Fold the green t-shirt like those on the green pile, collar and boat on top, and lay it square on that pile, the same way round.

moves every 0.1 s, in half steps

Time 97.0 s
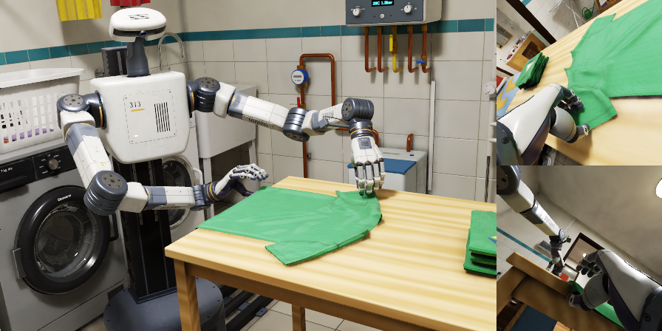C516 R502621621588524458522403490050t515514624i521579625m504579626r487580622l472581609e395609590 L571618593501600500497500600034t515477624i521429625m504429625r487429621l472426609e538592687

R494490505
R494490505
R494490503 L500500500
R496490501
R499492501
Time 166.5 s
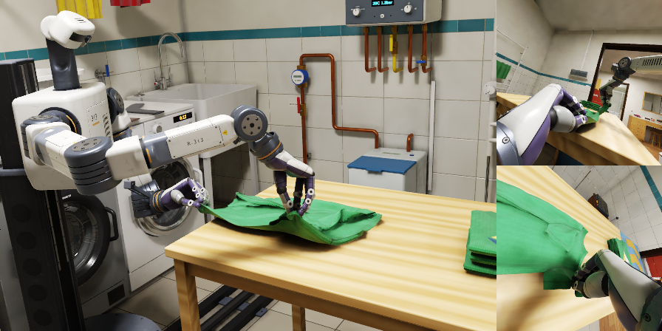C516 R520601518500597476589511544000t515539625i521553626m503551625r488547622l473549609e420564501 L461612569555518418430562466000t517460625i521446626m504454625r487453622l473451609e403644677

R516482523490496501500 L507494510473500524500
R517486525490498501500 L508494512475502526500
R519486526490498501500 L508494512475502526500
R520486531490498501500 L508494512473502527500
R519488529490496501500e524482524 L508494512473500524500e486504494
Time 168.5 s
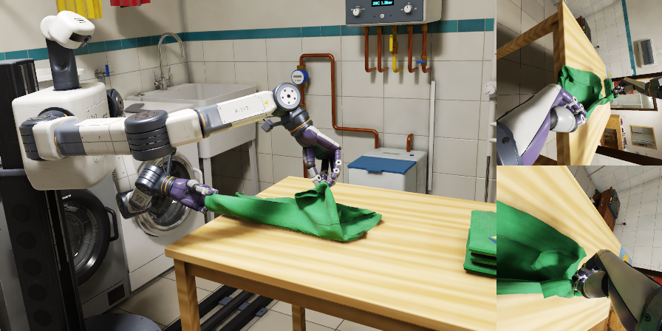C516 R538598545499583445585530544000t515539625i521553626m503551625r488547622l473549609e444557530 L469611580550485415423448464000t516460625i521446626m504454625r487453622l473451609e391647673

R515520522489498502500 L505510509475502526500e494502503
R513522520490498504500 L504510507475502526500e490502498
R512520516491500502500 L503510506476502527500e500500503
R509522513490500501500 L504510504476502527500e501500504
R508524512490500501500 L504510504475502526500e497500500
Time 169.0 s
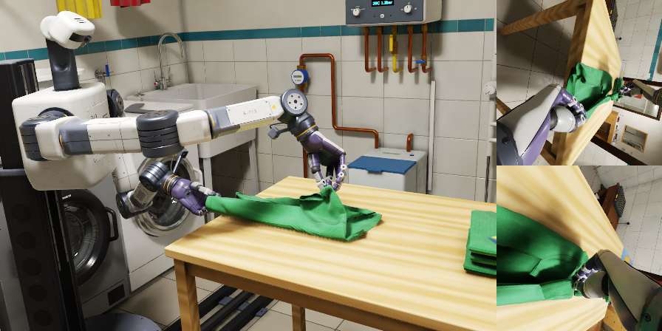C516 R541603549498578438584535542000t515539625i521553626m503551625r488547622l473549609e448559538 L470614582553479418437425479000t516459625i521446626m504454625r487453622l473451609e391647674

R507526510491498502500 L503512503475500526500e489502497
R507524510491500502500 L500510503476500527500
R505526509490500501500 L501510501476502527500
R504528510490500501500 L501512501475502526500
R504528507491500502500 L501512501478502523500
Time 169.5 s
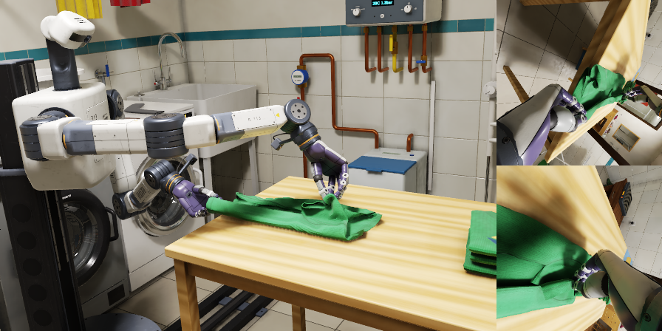C516 R543609551497573431583540539000t515540625i521553626m503551625r488547622l473549609e450562544 L471616583558474423456410497000t516459625i521446626m504454625r487453622l473451609e388648673

R504522504494500503500 L499510501482502519500e478500488
R501516501496500501500 L499506501488500514500
R500510500 L500504500492500510500
R500506500497500500500
L501502501499500501500
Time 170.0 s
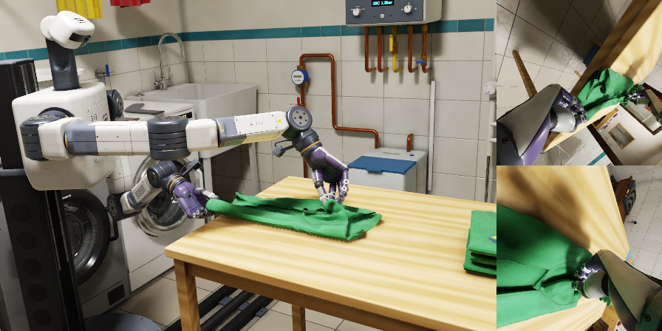C516 R543613552496570429583542537000t515540625i521553626m503551625r488547622l473549609e451563547 L471618583560473425467406507000t516459625i521446626m504454625r487453622l473451609e384648671

hold
hold
hold
R500498500504498499500t505535482i498479490m501493495r499502500l499502500
R500498500507498499500t502516492i499496498m501502498r499510501l499508501
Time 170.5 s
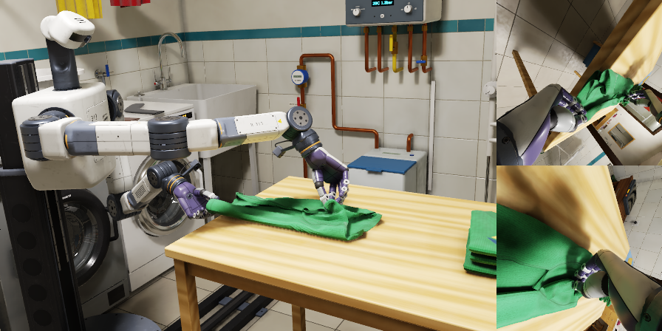C516 R543613552496570429583542538000t515540625i521553626m503551625r488547622l473549609e451564546 L471618583561473425467406507000t516459625i521446626m504454625r487453622l473451609e384648671

R500498500510496496500t501494498i500509499m501512500r500515500l498516501
R503498503513494496500t500485500i500514499m501513500r500515500l500516500
R503496503514492495500t500481501i500515499m501515501r501509499l501510499
R504496507519492494500t500488501i500509500m500508501r500508500l501506499
R504496507517492492500t500497500i500502500m500503501r500505500l501504499
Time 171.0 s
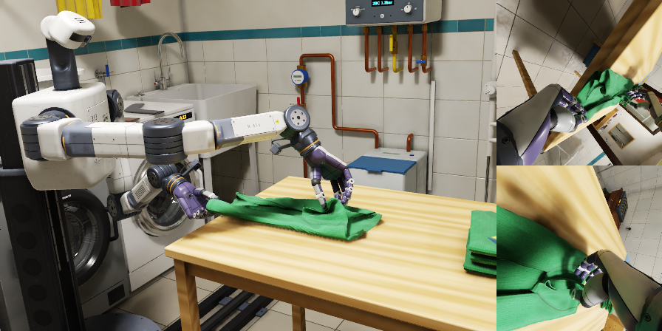C516 R544612553502577436582536545027t515526624i521568625m504568625r488564622l472567610e449564540 L471618583560473425467406507000t516459625i521446626m504454625r487453622l473451609e384648671

R505496512519490491500
R506498513519490491500m500499500l500502500
R508498515519492491500e491504478
R509500516517492489500e494504481
R508498517517490489500 L500500500
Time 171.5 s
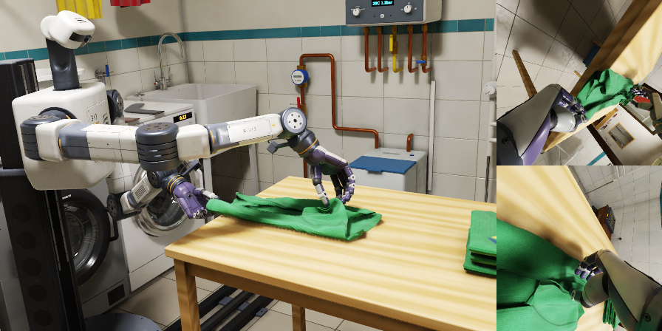C516 R546612556512586450580521556028t515525624i521569625m504568625r487569622l472571609e446565534 L471618583560473425467406507000t516459625i521446626m504454625r487453622l473451609e384648671

R508500520517490489500
R510498523517492489500
R510500523517492489500
R510498520517492489500
R505494514516492491500
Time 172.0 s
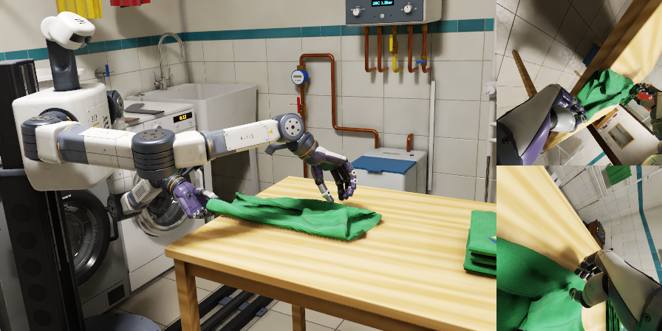C516 R549612563525591466576503564028t515525624i521569625m504568625r487569622l472571609e445569531 L471618583560473425467406507000t516459625i521446626m504454625r487453622l473451609e384648671

R498488510515496492500
R493478504512500495500
R491472502510502496500
R491468502507502496500
R490468501506502497500
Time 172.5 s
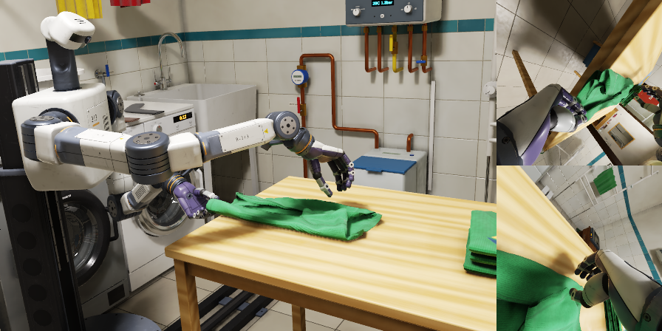C516 R548607565530592475576493565028t515525624i521569625m504568625r487569622l472571609e442569526 L471618583560473425467406507000t516459625i521446626m504454625r487453622l473451609e384648671

R490468501507500499500
R490466501507502499500
R486470502508506500500
R482474501508508503500
R476478500508510506500
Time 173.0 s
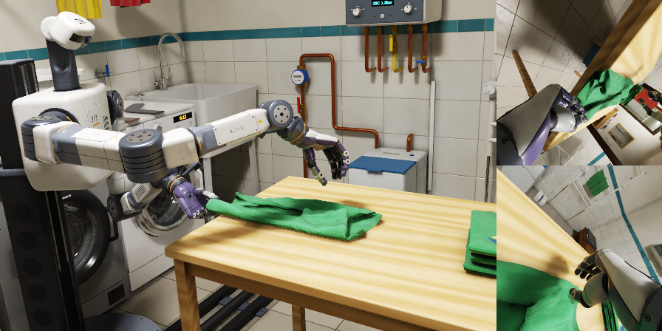C516 R545599565530593480578489562028t515525624i521569625m504568625r487569622l472571609e440567523 L471618583560473425467406507000t516459625i521446626m504454625r487453622l473451609e384648671

R475480496508514506500e488482481
R473484495508514506500
R472484493508512506500
R471488492508512506500
R471488492507512507500
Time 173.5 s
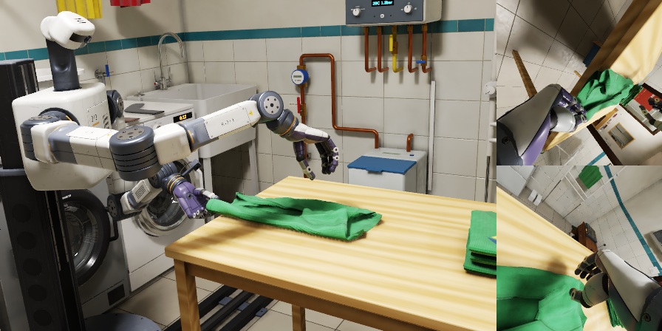C516 R538595564523596484585488552028t515525624i521569625m504568625r487569622l472571609e437564518 L471618583560473425467406507000t516459625i521446626m504454625r487453622l473451609e384648671

R471490489507510507500
R472490490505508506500
R472492487507508505500
R471492489507508505500
R471494486505510506500
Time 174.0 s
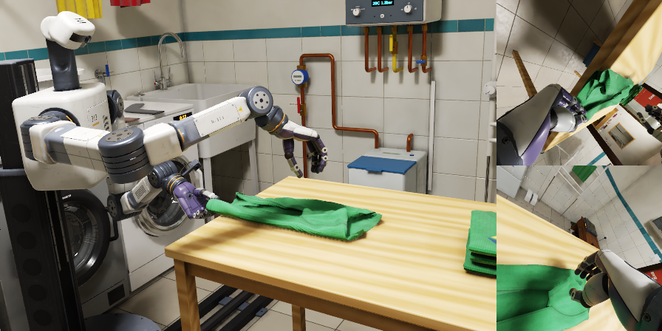C516 R530593561517598488589490544028t515525624i521569625m504568625r487569622l472571609e432564513 L471618583560473425467406507000t516459625i521446626m504454625r487453622l473451609e384648671

R469494487504510504500
R469494487504508504500
R469496487504506504500
R471498486505508506500
R471498486505508506500
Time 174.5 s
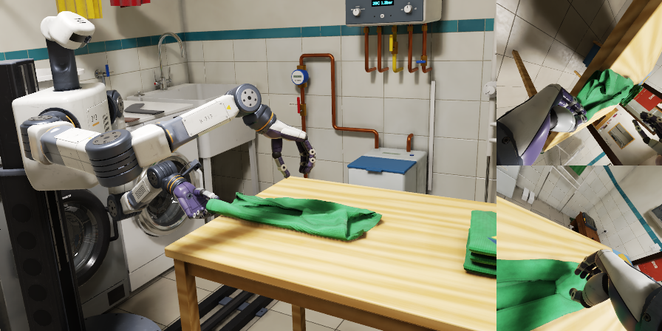C516 R522591558513599491592492537028t515525624i521569625m504568625r487569622l472571609e428563508 L471618583560473425467406507000t516459625i521446626m504454625r487453622l473451609e384648671

R471498486504508504500
R469498487506506503500
R471498486506506503500
R471498486504506504500e478496482
R474498489503506503500e480494484
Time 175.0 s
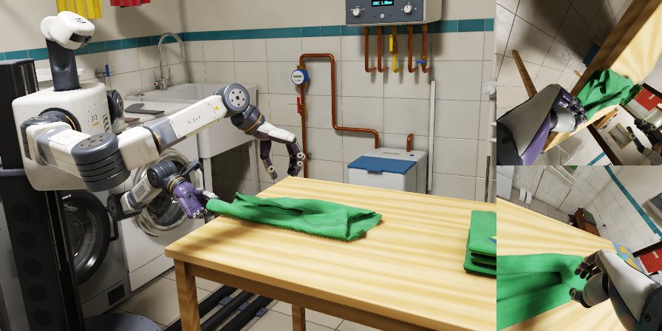C516 R515591555509599494595493531028t515525624i521569625m504568625r487569622l472571609e422563503 L471618583560473425467406507000t516459625i521446626m504454625r487453622l473451609e384648671

R478500491503506503500e481496485 L500500500
R486500494
R492500494
R496500498501500501500
hold
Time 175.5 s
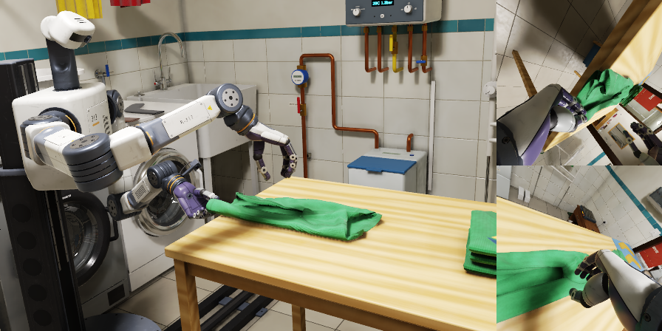C516 R511591553507600496596494529028t515525624i521569625m504568625r487569622l472571609e419563501 L471618583560473425467406507000t516459625i521446626m504454625r487453622l473451609e384648671

hold
hold
hold
R497502503500504500500
R491504505500508500500
R484510509501514501500
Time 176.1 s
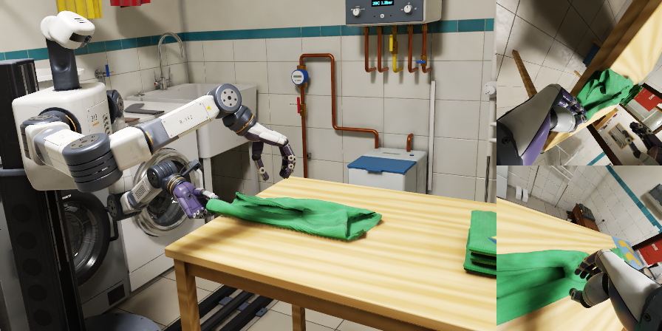C516 R510591554507600496596494526028t515525624i521569625m504568625r487569622l472571609e419563501 L471618583560473425467406507000t516459625i521446626m504454625r487453622l473451609e384648671

R480514513503520503500
R477520516503524503500
R475524517503526503500
R475528517503528503500
R475532517503530503500
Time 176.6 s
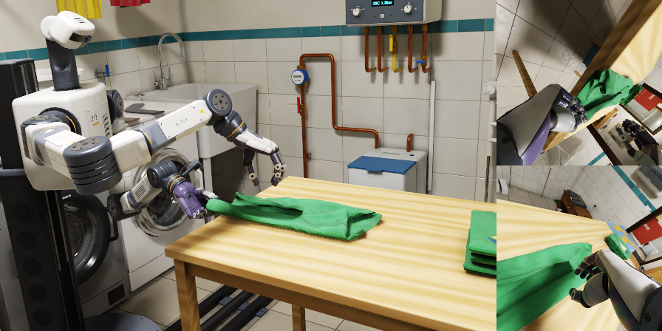C516 R504597558504600497600496503028t515525624i521569625m504568625r487569622l472571609e419564500 L471618583560473425467406507000t516459625i521446626m504454625r487453622l473451609e384648671

R477534516504528504500
R478536515504528504500
R480538513503528503500
R481542515503528503500e512508510
R484544515501526501500
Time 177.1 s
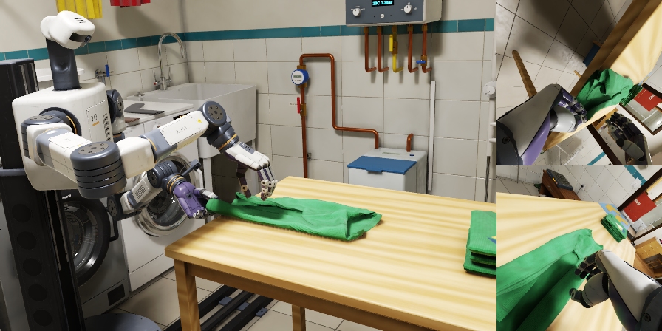C516 R499606562501600499598499481028t515525624i521569625m504568625r487569622l472571609e421567502 L471618583560473425467406507000t516459625i521446626m504454625r487453622l473451609e384648671

R487548515501526501500
R490546512500522500500
R492540510500516500500
R495528507500510500500
R496518504499506501500
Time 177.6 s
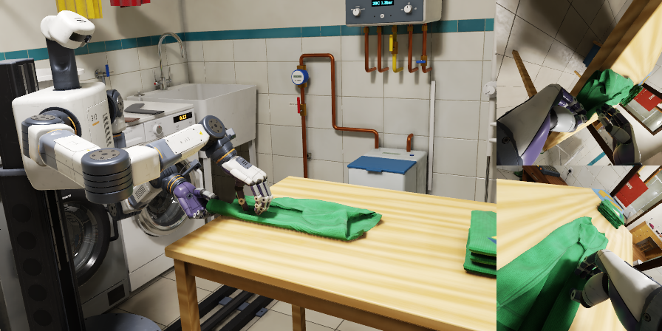C516 R497616565501600500593500464028t515525624i521569625m504568625r487569622l472571609e424571505 L471618583561473425467406507000t516459625i521446626m504454625r487453622l473451609e384648671

R499508501499504501500
R500504500500502500500
R500500500
hold
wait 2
R500504500
